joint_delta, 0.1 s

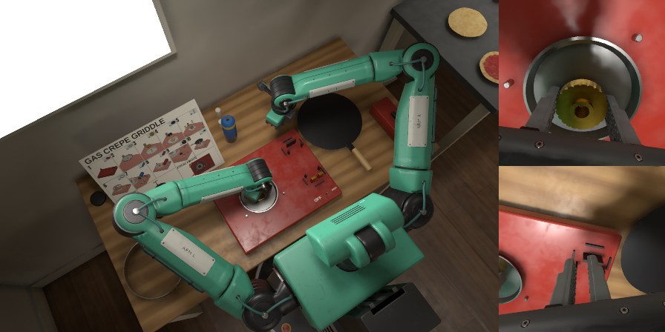R joints 123 33 -112 108 -65 79 -135, 527 -120 191, 0 0 -100, 38 -93 0, 15. L joints 115 25 -112 130 -79 68 128, 387 59 85, 1 0 -100, 50 -87 1, 54. Torso joints 599. Base. Camera 74 235 1280, 33 -16 -93, -52 -85 -4

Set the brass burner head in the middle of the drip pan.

L496498496501493497503490 B500500500
